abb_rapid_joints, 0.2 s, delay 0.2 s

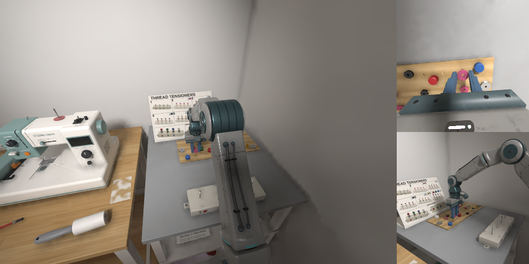R joints 2 36 1 86 0 58 0, 634 -15 63, 1 1 -100, 2 100 1, 27. Torso joints 444. Base. Camera 10 128 633, 79 -20 -57, -25 -97 0
MoveAbsJ [2.1,36.2,0.5,85.6,0.3,57.8,-0.5], vmax, fine, tool0;
g_MoveTo 26.9;
Set_torso [444.1];
Set_base [0.0,0.0,0.0];

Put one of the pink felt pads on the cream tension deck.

MoveAbsJ [1.0,22.4,0.7,100.4,0.4,57.0,0.8], vmax, fine, tool0;
g_MoveTo 0.0;
Set_base [0.2,0.0,0.0];
